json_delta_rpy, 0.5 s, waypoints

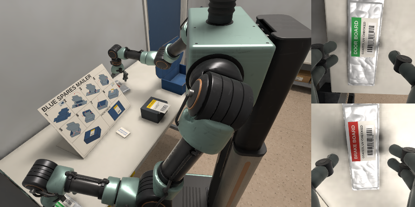R 575 -512 50, 13 -11 -99, -66 -75 0, 75, tips 0 -46 146, 12 46 147, -12 46 147. L 555 293 53, 15 -7 -99, -41 -91 0, 77, tips 0 48 145, 12 -47 147, -12 -47 146. Base. Camera 147 529 750, 13 -75 -64, -99 -13 -6

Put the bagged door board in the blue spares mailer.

{"right": {"position": {"x": 0.4, "y": 0.8, "z": -33.8}, "rotation": {"roll": -0.1, "pitch": -0.2, "yaw": -0.1}, "grip": 0.61, "thumb": {"thumb_x": 0.0, "thumb_y": -1.0, "thumb_z": 0.0}, "index": {"index_x": 0.0, "index_y": 0.0, "index_z": 1.0}, "middle": {"middle_x": 0.0, "middle_y": 1.0, "middle_z": 0.0}}, "left": {"position": {"x": -0.3, "y": -0.3, "z": -34.8}, "rotation": {"roll": 0.1, "pitch": -0.2, "yaw": 0.0}, "grip": 0.60, "thumb": {"thumb_x": 0.0, "thumb_y": -0.3, "thumb_z": 0.0}, "index": {"index_x": 0.0, "index_y": 0.6, "index_z": 0.0}, "middle": {"middle_x": 0.0, "middle_y": 0.5, "middle_z": 0.0}}, "base": {"forward": 0.2, "left": 0.1, "turn_left": 0.0}}
